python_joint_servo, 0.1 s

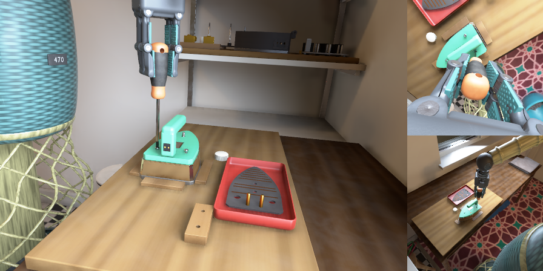R joints 140 38 50 128 -60 -65 110, 545 -110 236, 0 1 -100, -65 -76 0, 31. Torso joints 548. Camera 798 -593 280, -29 90 -31, 94 32 5
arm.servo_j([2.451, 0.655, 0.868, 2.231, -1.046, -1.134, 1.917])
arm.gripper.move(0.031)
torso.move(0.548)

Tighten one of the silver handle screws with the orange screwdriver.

arm.servo_j([2.517, 0.603, 0.786, 2.233, -1.002, -1.069, 2.358])
arm.gripper.move(0.026)
